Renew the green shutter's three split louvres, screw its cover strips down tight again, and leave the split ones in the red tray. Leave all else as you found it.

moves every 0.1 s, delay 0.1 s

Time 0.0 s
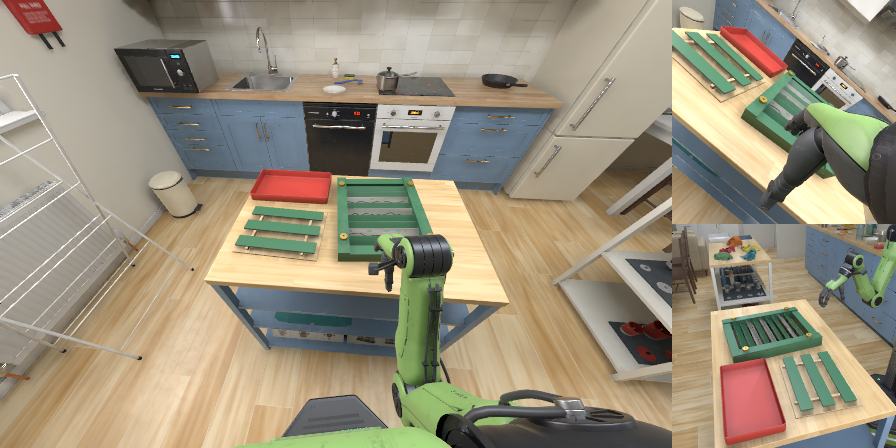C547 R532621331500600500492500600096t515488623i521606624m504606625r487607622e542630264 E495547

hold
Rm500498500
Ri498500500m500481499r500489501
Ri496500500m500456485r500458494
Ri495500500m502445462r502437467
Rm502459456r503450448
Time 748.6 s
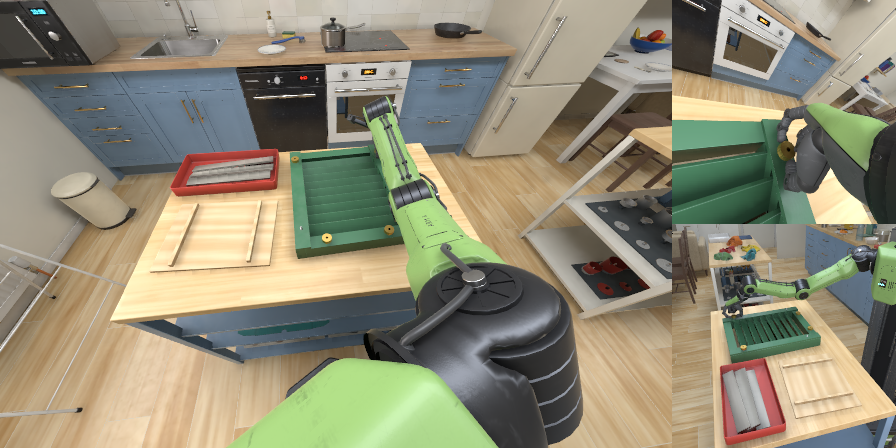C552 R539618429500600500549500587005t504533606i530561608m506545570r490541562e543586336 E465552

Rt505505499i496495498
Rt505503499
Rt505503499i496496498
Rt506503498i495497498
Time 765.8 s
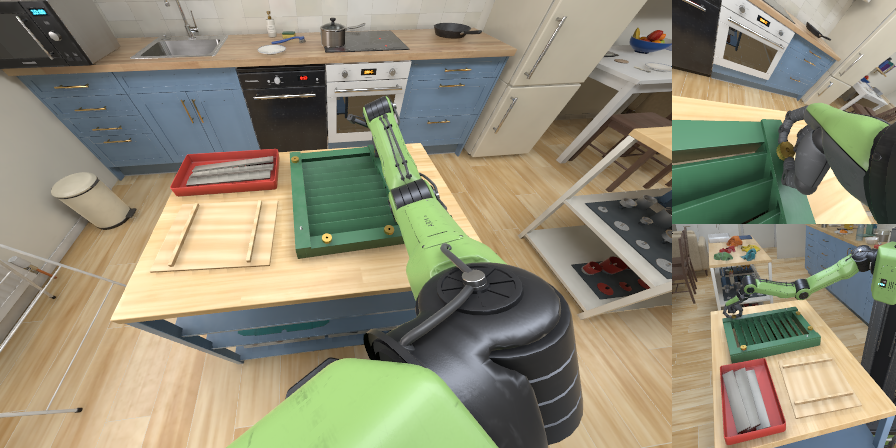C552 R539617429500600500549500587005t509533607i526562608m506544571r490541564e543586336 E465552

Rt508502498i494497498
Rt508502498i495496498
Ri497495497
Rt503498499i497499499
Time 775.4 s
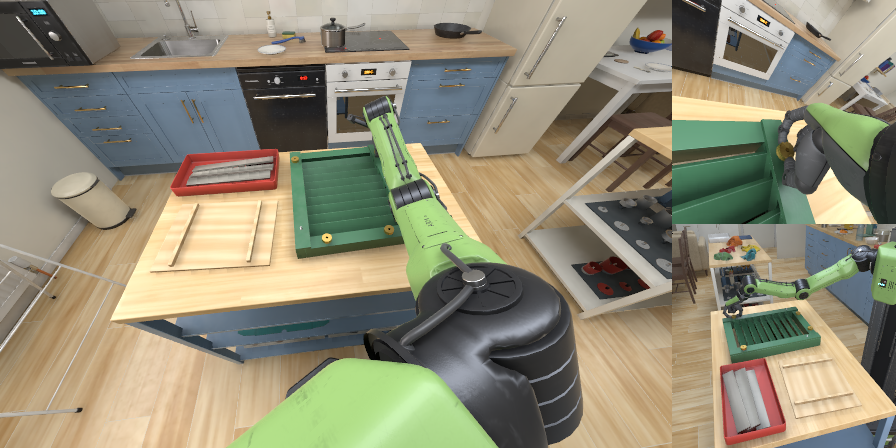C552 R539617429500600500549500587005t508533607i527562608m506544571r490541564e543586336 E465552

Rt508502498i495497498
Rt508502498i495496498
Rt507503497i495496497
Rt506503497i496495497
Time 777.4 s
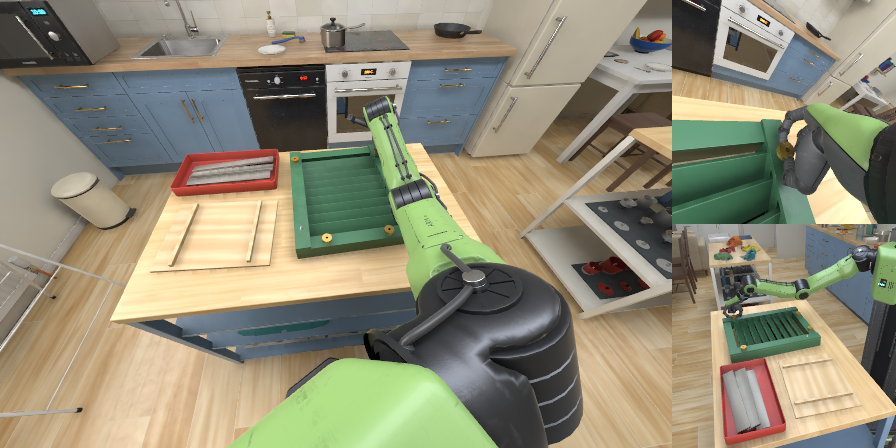C552 R539617429500600500549500587005t508533607i526562608m506544571r490541564e543586336 E465552

Rt507502498i494497498
Rt508502497i495496497
Ri496495497
Rt506503498
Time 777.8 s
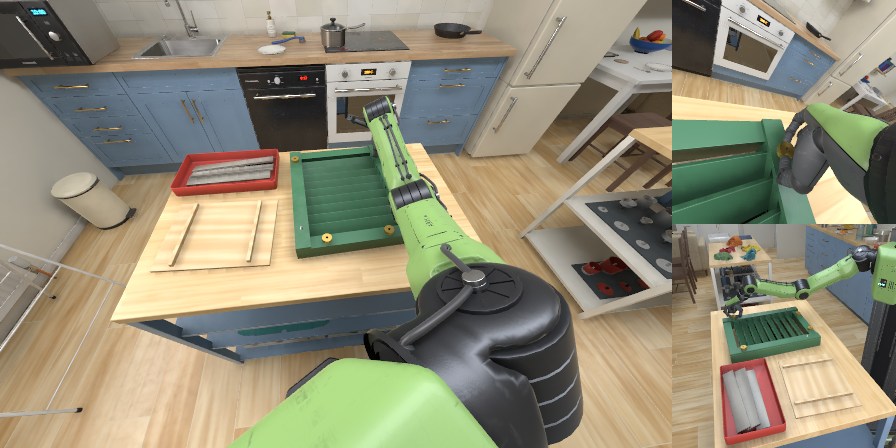C552 R539617429500600500549500587009t516531607i519565608m506544571r490541564e543586336 E465552

Rt502498499i498500499
Rt502497500i500503500
Rt500497500i500504500
Rt496498500i504503500
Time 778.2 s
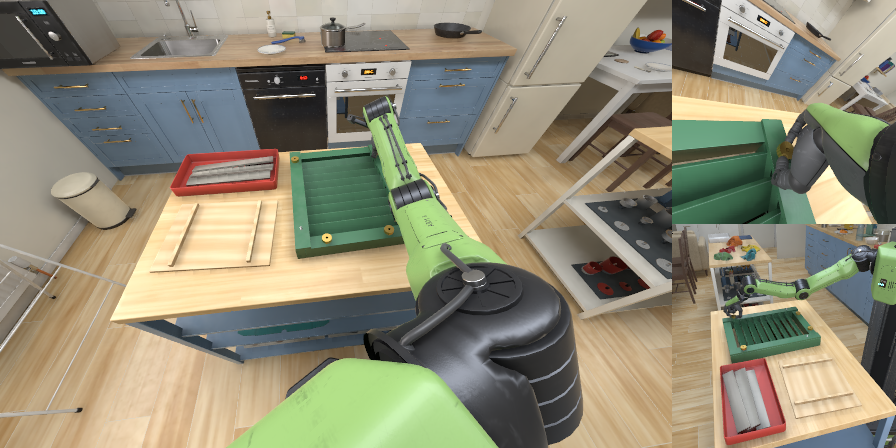C552 R539618429500600500549500587013t518528606i518568608m506544571r490541564e543586336 E465552

Rt491500500i509500500
Rt488502500i512496500
Rt489503500i510495500
Rt495504499i504494499
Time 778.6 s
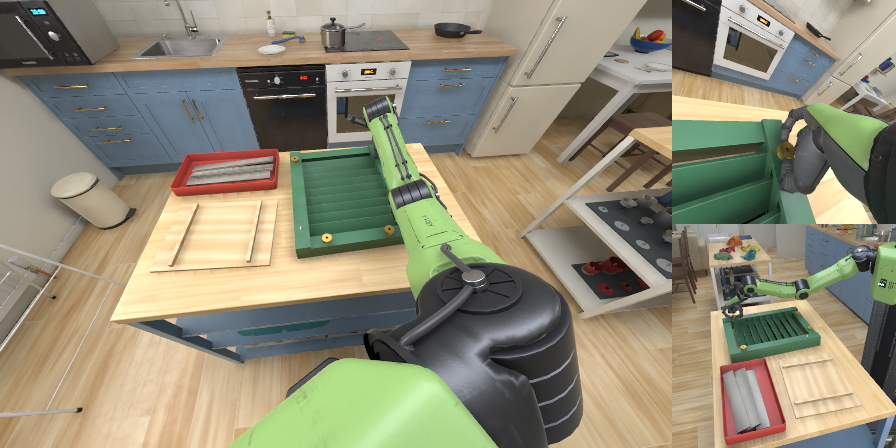C552 R539618429500600500549500587011t505529606i530565608m506544571r490541564e543586336 E465552

Rt501506499i498494499
Rt505508499i496493499
Rt505506500i496495499
Rt505504499
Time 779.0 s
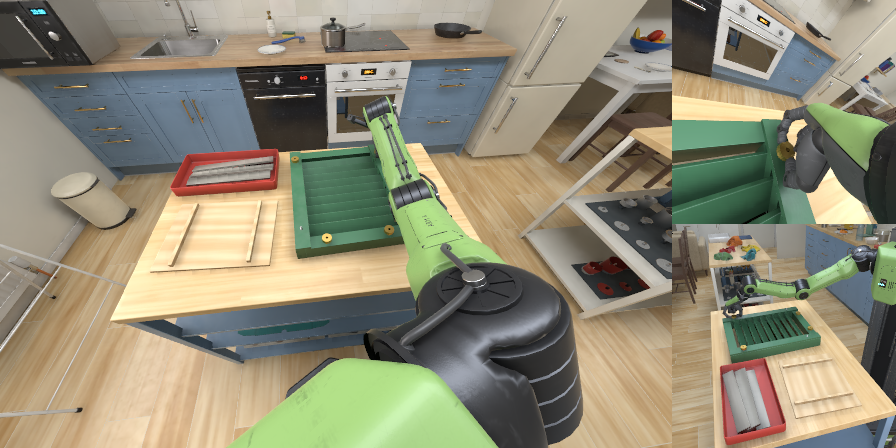C552 R539617429500600500549500587004t506534606i529560608m506544571r490541564e543586336 E465552

Ri496497498
Rt506502498i495497498
Rt507502498i495497498
Rt508502498i495497498
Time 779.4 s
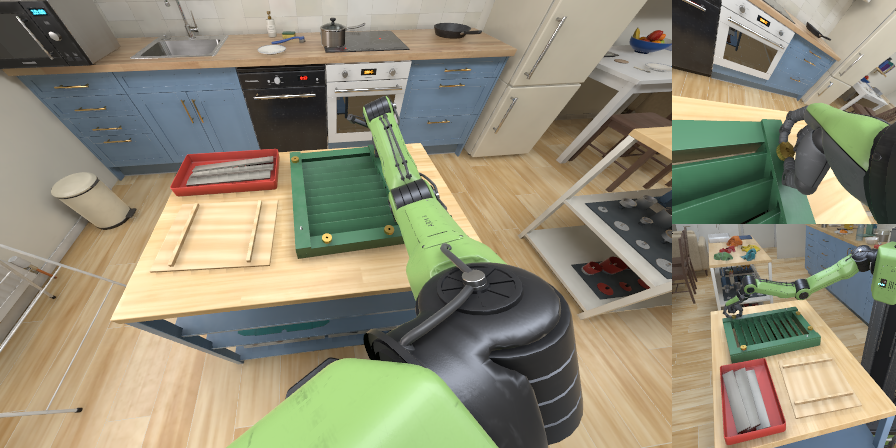C552 R539617429500600500549500587006t509533607i525563609m506544571r490541564e543586336 E465552

Rt508502497i495496497
Rt508503497i495495497
hold
Rt503498499i498499499
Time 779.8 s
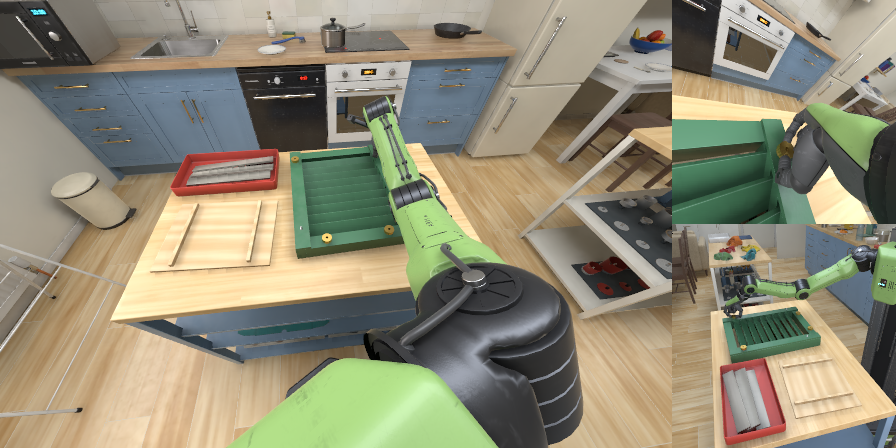C552 R539617429500600500549500587009t516531606i519565608m506544571r490541564e543586336 E465552

Rt502497499i499502499
Rt502496500i500504500
Rt499498500i502503500
Rt493499500i507501500
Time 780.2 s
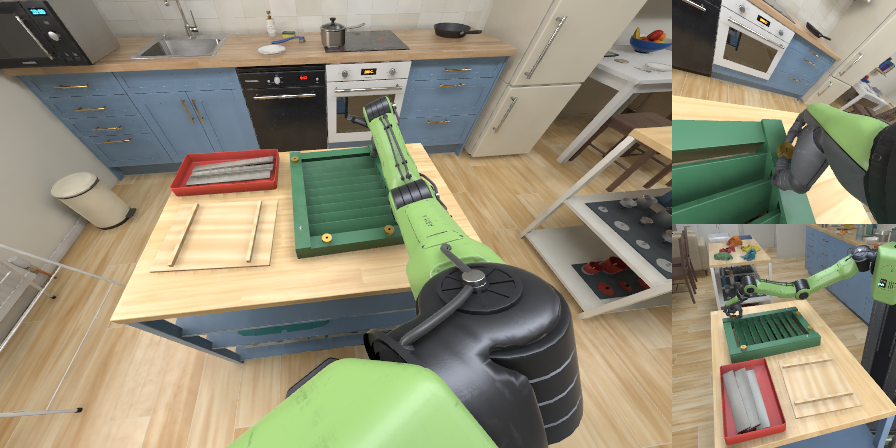C552 R539618429500600500549500587014t518527606i518568608m506544571r490541564e543586336 E465552

Rt488502500i510498500
Rt488503500i511496500
Rt493504500i507495500
Rt499505499i501494499
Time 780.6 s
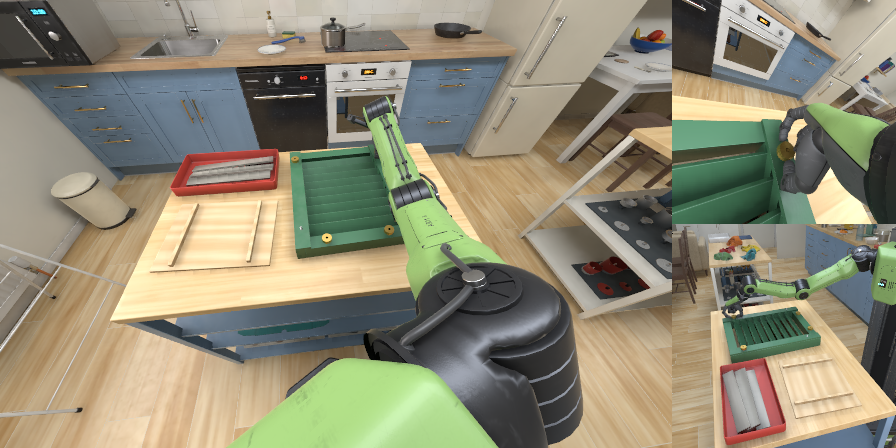C552 R539618429500600500549500587010t504530606i531565608m506544571r490541564e543586336 E465552

Rt503507499i496493498
Rt504507499i495493498
Rt505504500
Rt505503499i496496499
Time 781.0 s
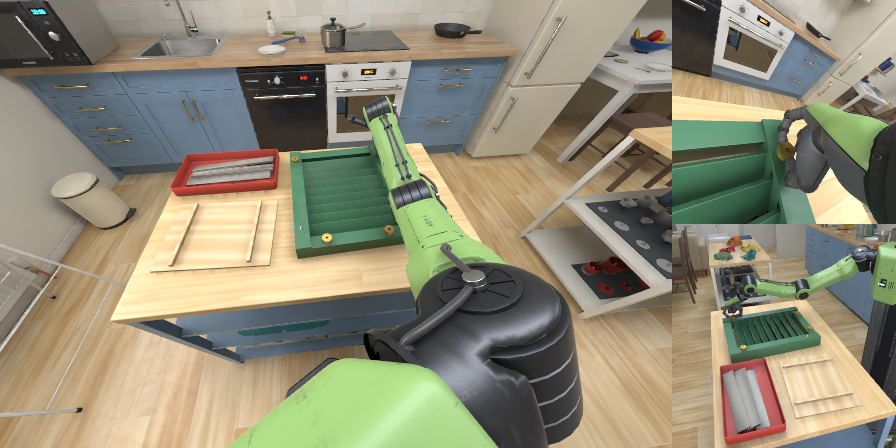C552 R539617429500600500549500587004t505534606i529561608m506544571r490541564e543586336 E465552

Rt506503499
Rt507503498i495497498
Rt508503497i495497497
Rt508503497i494496497
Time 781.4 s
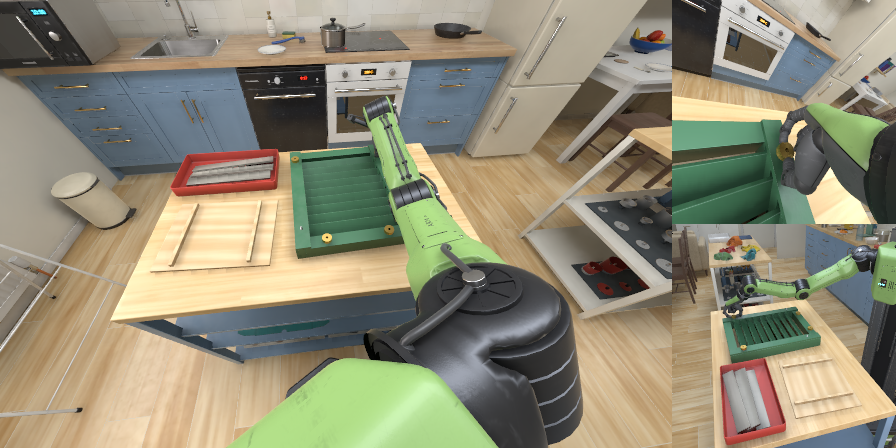C552 R539617429500600500549500587007t510533607i524564609m506544571r490541564e543586336 E465552

Rt508503497i495495497
Ri496495498
Rt505503498
Rt502502498i499496498
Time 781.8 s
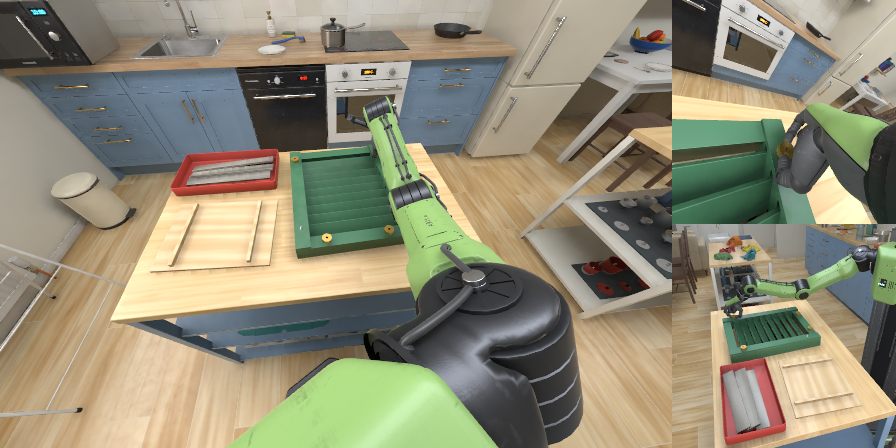C552 R539617429500600500549500587009t516531606i518565608m506544571r490541564e543586336 E465552

Rt502499499i500501499
Rt501497500i499504500
Rt501497500i500504500
hold
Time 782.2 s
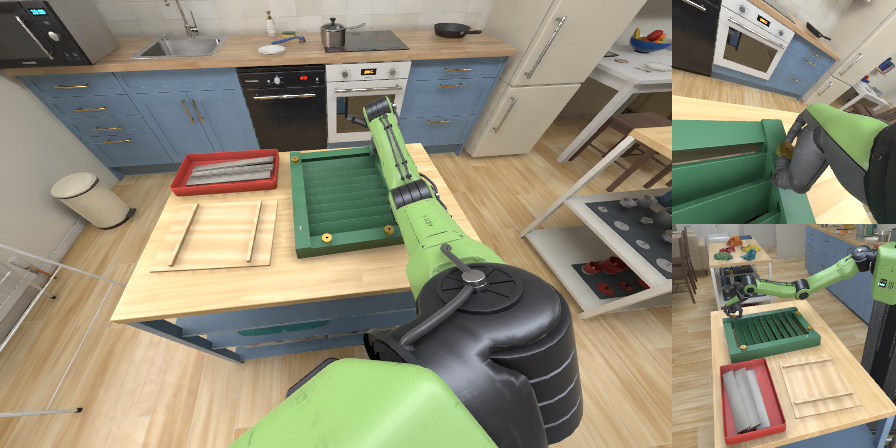C552 R539618429500600500549500587014t518528606i517568608m506544571r490541564e543586336 E465552

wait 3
Rt499498500m500500501r500500501
Rt499497500i499500499m500499503r500499502
hold
Rt500505500i500495500
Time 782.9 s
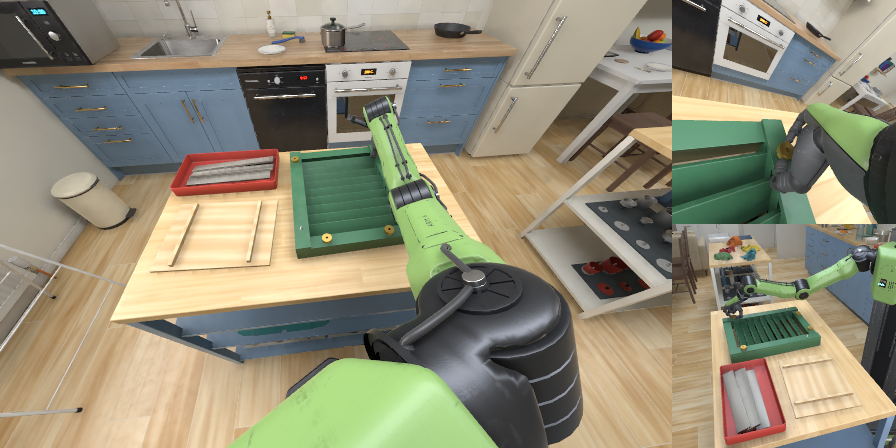C552 R539618429500600500549500587017t517525606i517569607m506544574r490540565e543586336 E465552

Rt500505500
hold
Ri500500499
Rt500498500i500498499
Rt501500499i501496498m500500497r500501498
Rt500501499r500500497
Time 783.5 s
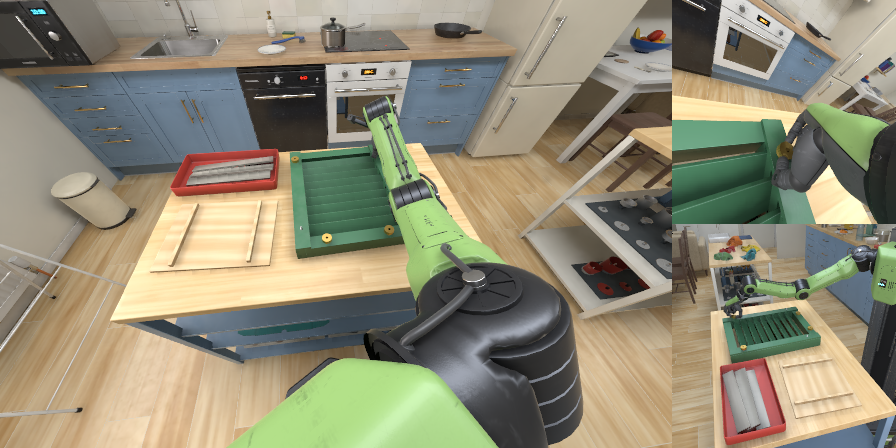C552 R539618429500600500549500587012t517528606i517565607m506543574r490540565e543586336 E465552

Rt500502499i501495499m500500497r500500497
Rt500502499m500500497r500500497
Rm500500497r500500497
Rm500500497r500500497
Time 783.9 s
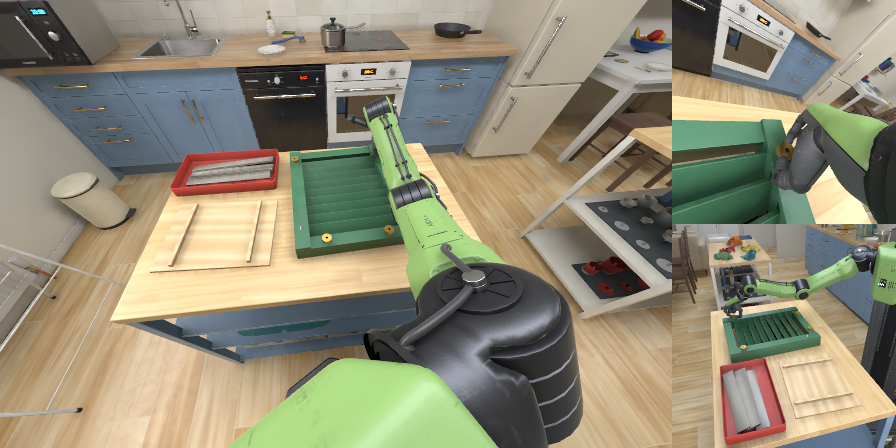C552 R539618429500600500549500587010t518529606i518564608m506544569r490540561e543586336 E465552

Rm500500497r500501497
Rm500500497
hold
Rm500501498r500501499
hold
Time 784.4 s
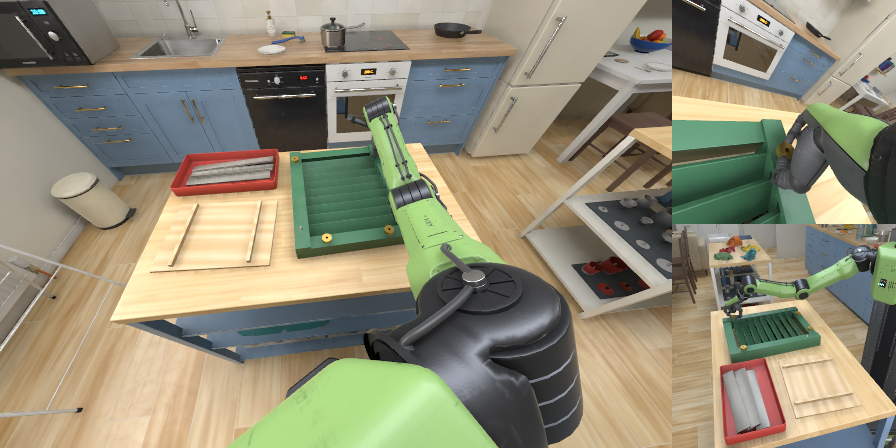C552 R539618429500600500549500587011t518529606i518565608m506544565r490542558e543586336 E465552

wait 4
Rt500503499i500498499m500500501r500500501
Rt500498500i500504500m500500502r500500502
Rt499497500i501505500m500500503r500499503
Rt495498500i505503500m500500503
Rt490500500i510499500r500500502
Rt488502500i512496500m500500502r500500502
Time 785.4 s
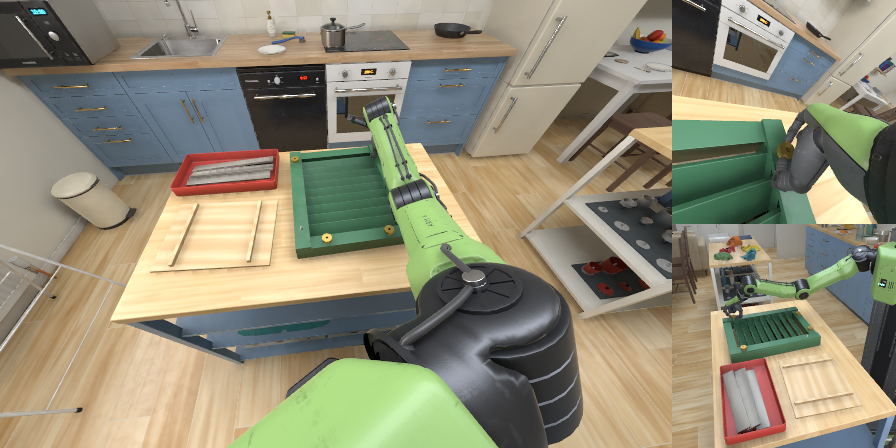C552 R539618429500600500549500587015t514527606i521569608m506544568r490541560e543586336 E465552

Rt490504500i508495500m500500502
Rt496505500i502494500
Rt502507499i498493499r500500501
Rt505507499i496493498m500500501
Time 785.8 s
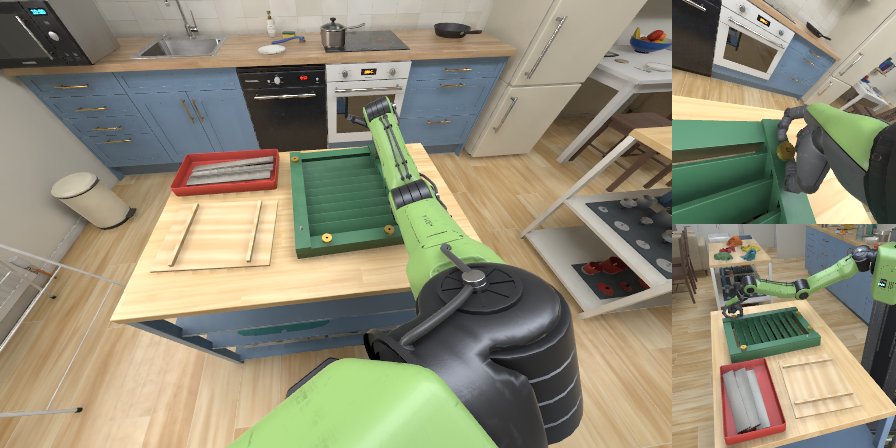C552 R539618429500600500549500587007t504531606i530562608m506544570r490541562e543586336 E465552

Rt505505499
Rt505503499i497497498r500500501
Rt506502499i496497498
Rt507502499i495498498
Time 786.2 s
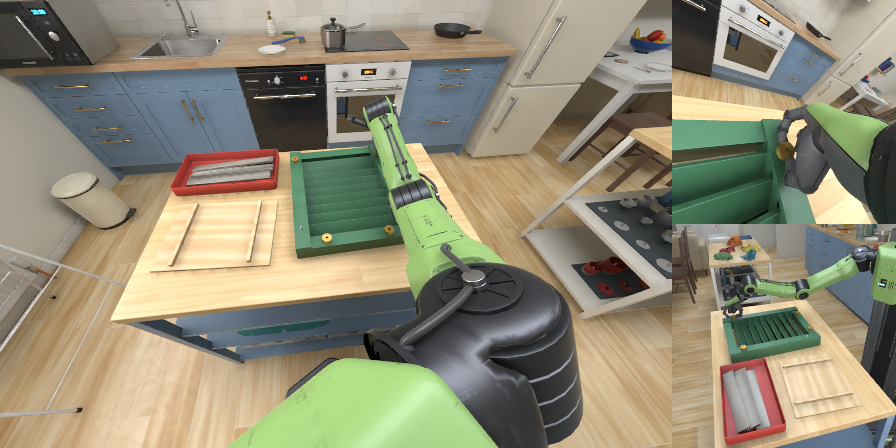C552 R539617429500600500549500587004t506534606i529561608m506544571r490541563e543586336 E465552

Rt508501498i494497498m500500501
Rt509501498i494497498
Rt509502497i494496497
Rt507502497i495495497
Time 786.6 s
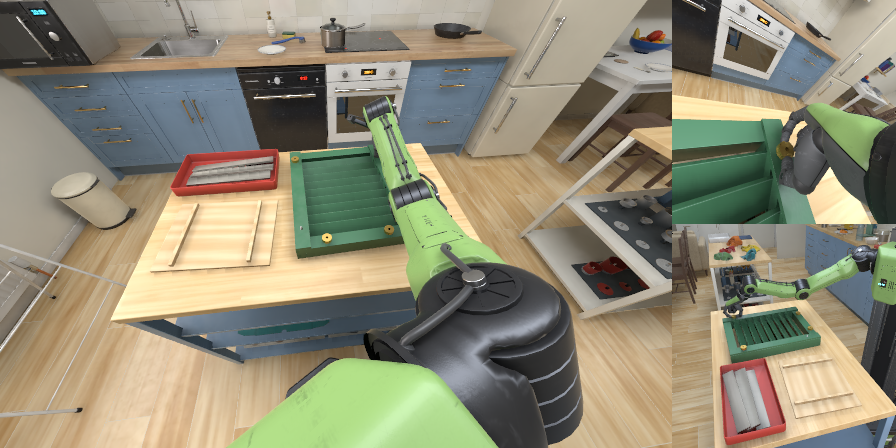C552 R539617429500600500549500587008t513532607i522565609m506544572r490541564e543586336 E465552

Rt505503497
Rt503498499i499499499
Rt503496499i500503499
Ri500504500
